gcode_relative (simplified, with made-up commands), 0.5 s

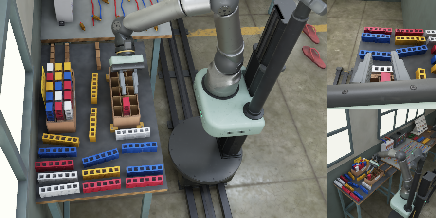R 457 179 1026, -4 86 -52, 99 10 9, 31. Base. Camera 562 994 2093, -16 -56 -81, -98 15 9

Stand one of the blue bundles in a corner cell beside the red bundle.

G91 G1 X-21.4 Y41.9 Z-16.8 A-13.5 B-10.5 C13.2 S31.1
